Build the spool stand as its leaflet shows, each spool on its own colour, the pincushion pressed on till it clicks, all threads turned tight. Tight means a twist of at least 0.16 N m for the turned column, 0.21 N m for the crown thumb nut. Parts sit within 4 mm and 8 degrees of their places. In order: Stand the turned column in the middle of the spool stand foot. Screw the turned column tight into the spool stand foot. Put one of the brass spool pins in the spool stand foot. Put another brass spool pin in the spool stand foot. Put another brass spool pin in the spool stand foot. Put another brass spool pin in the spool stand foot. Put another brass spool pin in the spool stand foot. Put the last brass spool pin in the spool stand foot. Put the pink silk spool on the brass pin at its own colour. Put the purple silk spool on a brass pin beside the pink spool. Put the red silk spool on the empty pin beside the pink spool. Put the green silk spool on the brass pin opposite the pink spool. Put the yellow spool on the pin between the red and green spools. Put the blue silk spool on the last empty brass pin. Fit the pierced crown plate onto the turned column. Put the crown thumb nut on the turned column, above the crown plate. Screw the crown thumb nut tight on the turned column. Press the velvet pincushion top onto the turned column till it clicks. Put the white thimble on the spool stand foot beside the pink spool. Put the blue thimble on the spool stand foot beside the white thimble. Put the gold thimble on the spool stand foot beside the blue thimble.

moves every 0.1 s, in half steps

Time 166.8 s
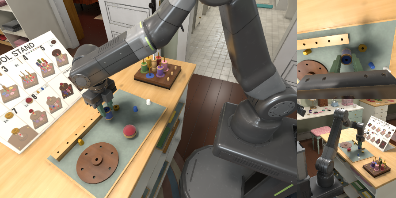C545 R455624360499600500556500583030e529517346

R542462571500514498500
R547464579500516500500
R549466579500516500500
R549466579500516498500
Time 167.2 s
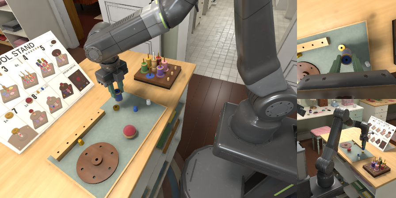C545 R466615377499600499565501576030e538511354

R549468581500516498500
R549468581502514498500
R549468581502514498500
R549466581500516500500
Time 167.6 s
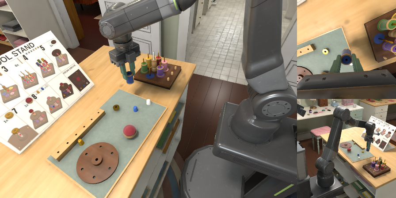C545 R477608395500600500574500568030e547506360

R549466581500516500500
R549468581500516498500
R547468579502516498500
R545470577502514498500
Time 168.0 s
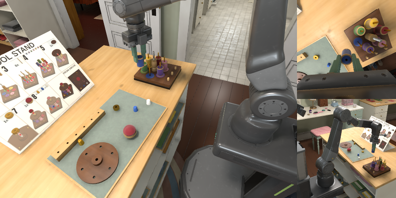C545 R488600413500600499581501558030e555504365

R538474565500512498500
R525482546500508500500
R512492525502504500500
R503498508
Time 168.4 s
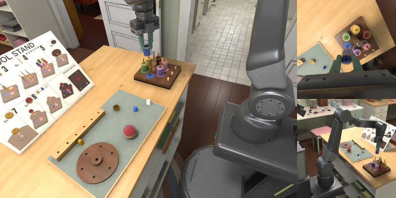C545 R495595423500600500585501553030e558503368

hold
hold
R496504500
R498510498
R501522492
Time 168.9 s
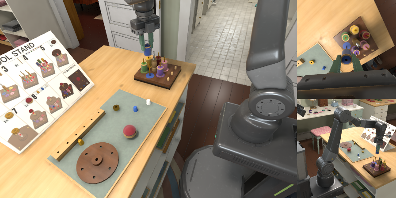C545 R495596424500600500585500553030e558503368

R503530488
R503530490
R500528494
R498526498
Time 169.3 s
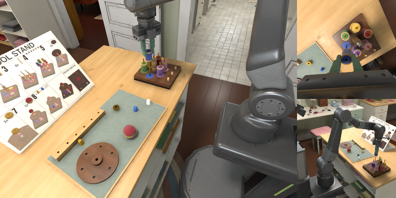C545 R496601422500600500585500553030e557504368

R496522500
R496518500
R496518500
R498518498
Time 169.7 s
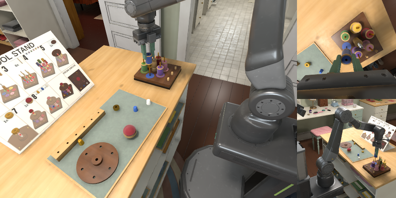C545 R496605422500600500585500553030e556504369

R498524498
R496534500
R496544500
R498552500
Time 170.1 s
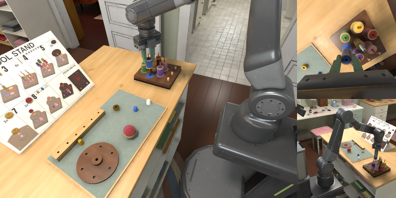C545 R496612422500600500585500553030e553506370

R498554500
R496550500
R498540498
R498526498
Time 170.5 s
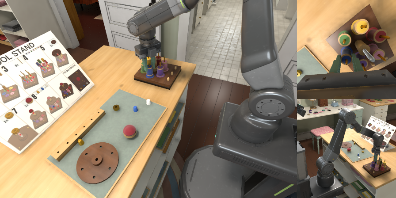C545 R496622422500600500585500553030e548508373

R496514500
R496508500
hold
hold
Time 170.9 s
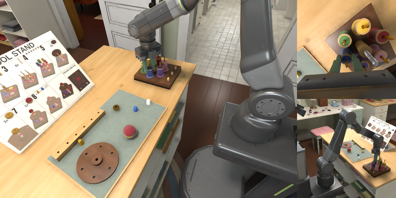C545 R496624422500600500585500553030e548509373

R498504500500500500511
hold
hold
hold
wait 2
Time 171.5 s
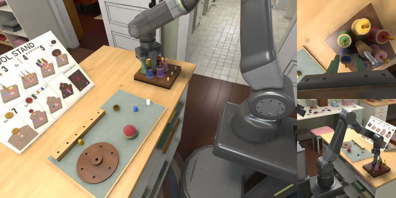C545 R496624422500600500585500553041e548509373

R498498498
R496482498
R496460498
R494432496
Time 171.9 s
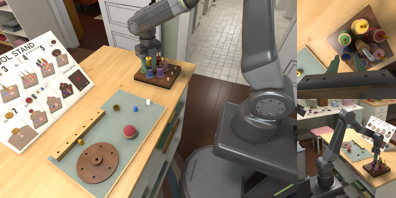C545 R496619422500600500585500553041e550507372

R491418485500500498509
R477440454
R463474421498498500500
R456502405498496500500
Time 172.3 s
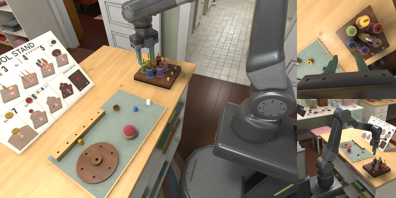C545 R492606412500600500585500553050e555504365

R456516403
R456522403500498500500
R456522403500498500500
R456522401500498500500
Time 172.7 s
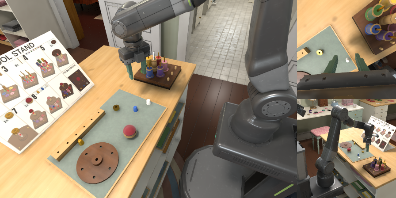C545 R483609391500600500584500555050e552504358

R456522401498498500500
R454522403498496500500
R454520403
R454520403500498500500
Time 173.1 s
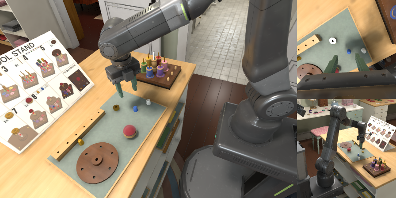C545 R475613370500600500582500557050e546506350

R456520403500498500500
R456522403498496500500
R454522403
R454522401
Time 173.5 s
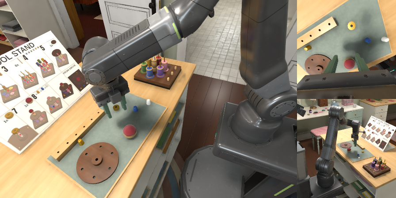C545 R466617348501600500581499558050e539510342

R456520401500498500500
R456520403500496500500
R456522403
R458528407498498502500
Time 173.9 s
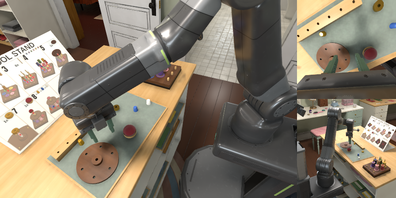C545 R457621327501600501580499560050e532517331

R461532415498498502500
R474534444498498500500
R484534473
R493522492
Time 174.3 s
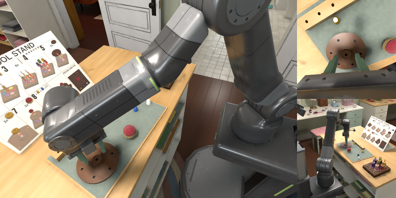C545 R451628314500600500579500561050e525523324

R496510496
hold
hold
R498516500
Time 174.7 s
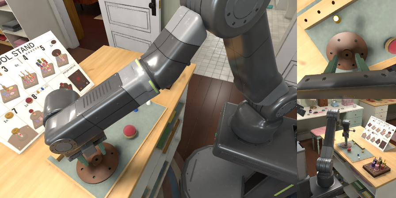C545 R451629314500600499579500561050e525523324

R498528500
R498532500
R498526500
R496518500
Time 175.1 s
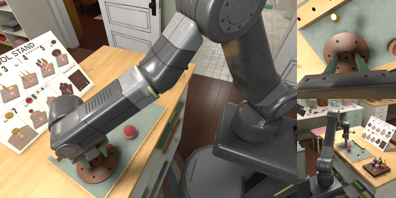C545 R452634314500600499579500561050e524525324

hold
R496504498
R498502498502500500472
hold
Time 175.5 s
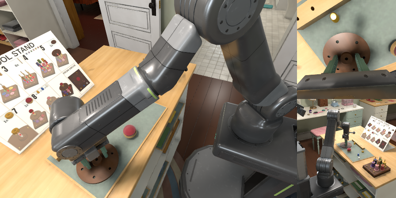C545 R452634314500600500579500561050e523525323

hold
hold
hold
hold
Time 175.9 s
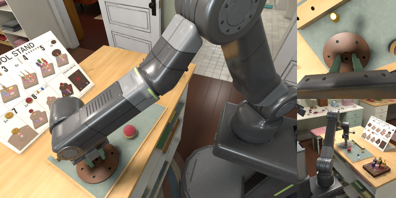C545 R452634314500600500579500561031e523525323

R496500500500498500500
R496484502
R500464506500496500500
R508442525500490500500
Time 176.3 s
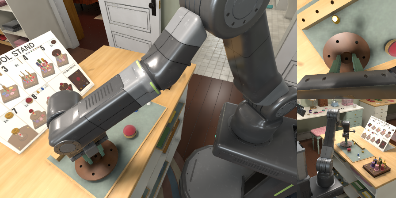C545 R452629315500600500578500563031e525523324

R517430545500488500500
R524438566500488498500
R531454580500488498500
R535468586500488498500
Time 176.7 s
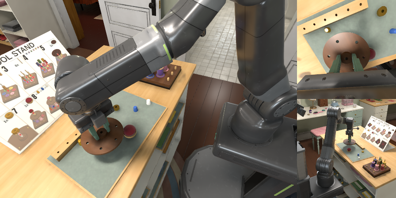C545 R459616331500600500571501570031e534514333

R538476591500488500500
R536482593502486500500
R536482595502486498500
R536484593500488498500
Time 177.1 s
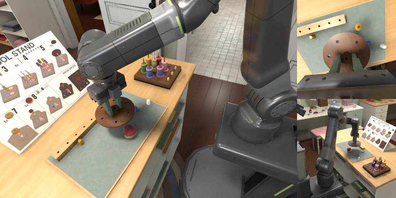C545 R467611352500600500564500577031e542508342

R538486593500488500500
R538484595502486500500
R538484595502486498500
R536484593502488498500
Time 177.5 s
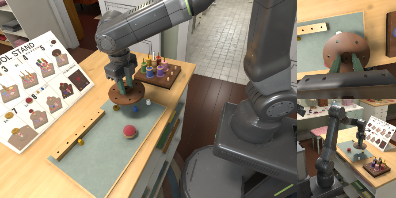C545 R476607372500600500556500583031e550505350

R536484593502488500500
R538484595500488500500
R538484595500488498500
R536484595502488498500
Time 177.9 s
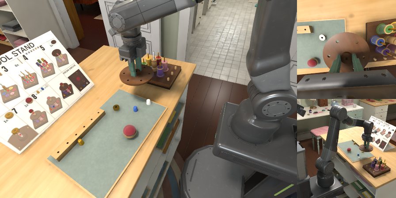C545 R485603393500600499548501588031e555503357

R536484593502486500500
R538484595500486500500
R536484595500488498500
R534484590502488498500
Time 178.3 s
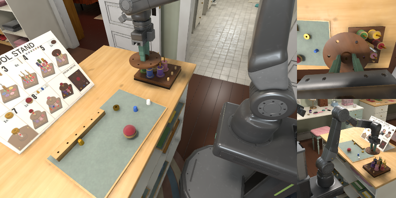C545 R494599414500600499539501592031e558503364

R533486582502488500500
R526490564502492500500
R515494541502496498500
R503498520
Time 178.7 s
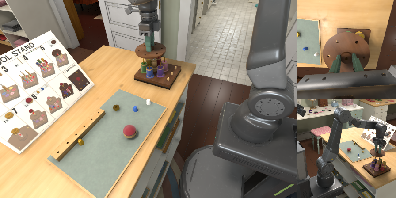C545 R499596426500600500534500594031e559503368

R498502506500498500500
hold
hold
R505506516
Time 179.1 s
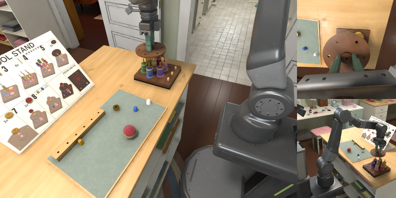C545 R499596427500600500533500594031e559503369

R512512533
R512514533
R509514523
R503514510
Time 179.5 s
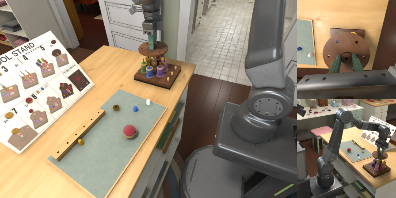C545 R502599433500600500533500594031e558504372

R500518502
R496520500
R496520500
R496518500
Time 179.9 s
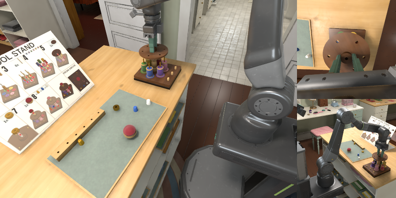C545 R502603433500600500533500594031e557505373

R498516500
R498512498
hold
R496502500
hold
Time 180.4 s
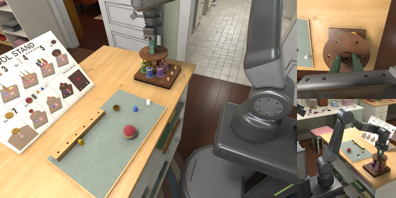C545 R502604433500600500533500594031e557505373

R496506500
R496520498
R498534498
R498530500
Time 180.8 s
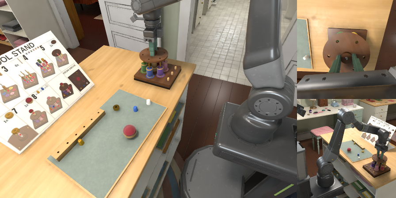C545 R502608433500600500533500594031e555506374

R496520500
R496518500
R498518500
R498516500
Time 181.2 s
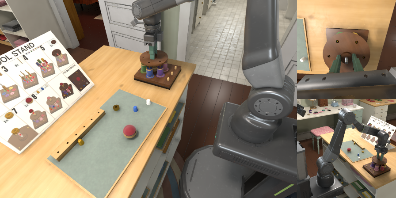C545 R502612433500600500533500594031e554506375

R498514498
R496510498
R496506500
hold
hold
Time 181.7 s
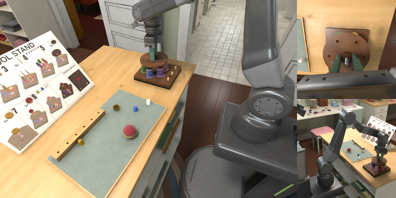C545 R502613433500600500533500594031e553507376

R496504500500500500512
hold
hold
hold
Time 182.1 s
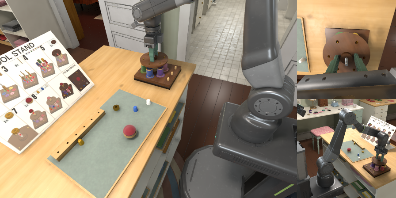C545 R502614433500600500533500594043e553507376

R498492498
R498474500
R496448498
R494426496500496498500
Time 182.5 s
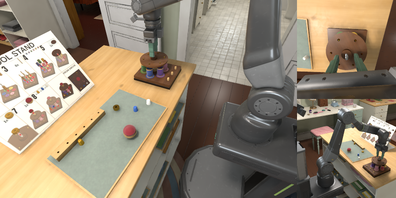C545 R502605433500600500533500594043e556505374

R481434477500488498500
R461472449500480500500
R444512428500476500500
R441536422500474498500
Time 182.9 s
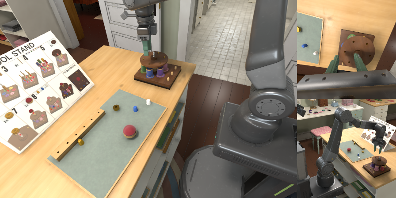C545 R494600421500600500518500598043e557504369

R443546424500474498500
R443548424498474500500
R445548424498474502500
R445548424500472502500
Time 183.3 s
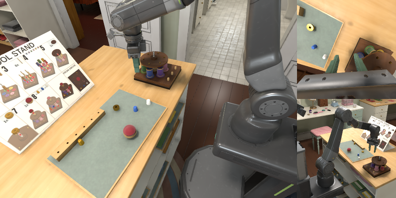C545 R482610405500600500498500600043e549506364

R443548424500472500500
R443548424500474500500
R443548424498474500500
R443546424498474500500
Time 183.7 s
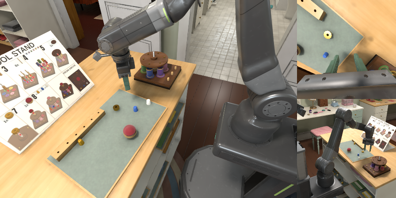C545 R471620388501600500478500597043e539511359

R445546426500474500500
R446546428500476502500
R456538439498480502500
R469528458498486500500
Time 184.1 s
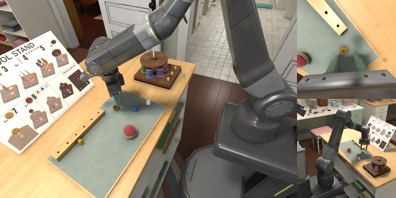C545 R461628374500600500462500592043e530516353

R479516477500490500500
R489508489
hold
hold
R498518500
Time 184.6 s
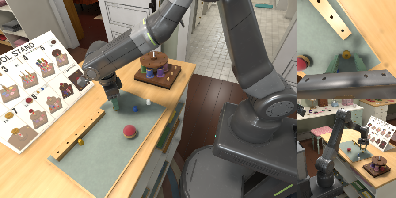C545 R459629372500600500459500591043e528518352

R498532500
R498534500
R496528500
hold
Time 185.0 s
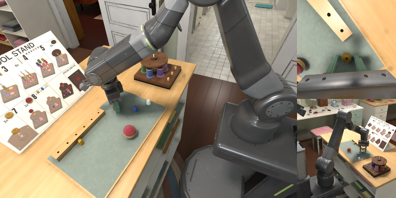C545 R459635372500600500459500591043e525520352

R496508498
R498504498500500500474
hold
hold
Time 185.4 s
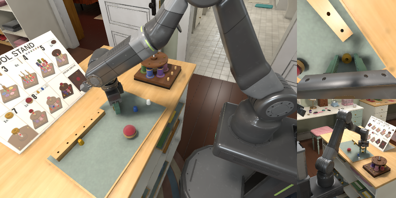C545 R460636372500600500459500591043e525520352

hold
hold
R496504500
R496500500
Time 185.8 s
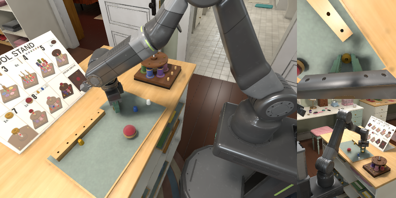C545 R460636372500600500459500591026e525520352

R500486504500496500500
R505470512500490500500
R522460533500482500500
R537456554500478500500
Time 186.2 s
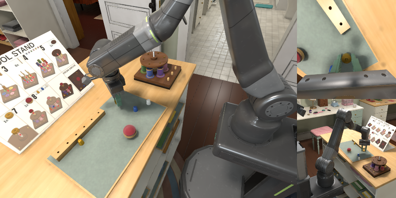C545 R463629378500600500450500587026e529517354

R546456567500476500500
R550458571500474498500
R549460573500474498500
R549462573500474498500
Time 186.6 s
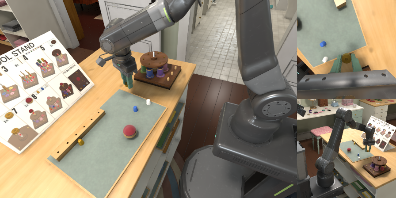C545 R474619394500600499435500576026e539511360

R550460571502474500500
R550460571502474500500
R552460571500474498500
R549462573500474498500
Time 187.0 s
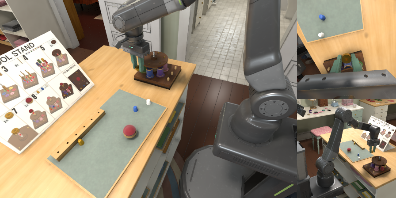C545 R486609410500600499421500561026e549506365

R549462573502474500500
R550460571502474500500
R548460569500476498500
R542466565500478498500
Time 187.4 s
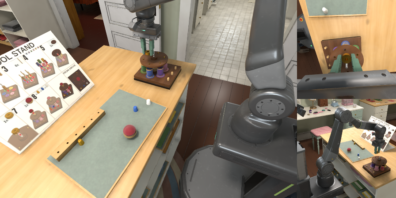C545 R497600425500600499411500545026e556504369

R531476548500482498500
R520484531502488500500
R507494514
hold
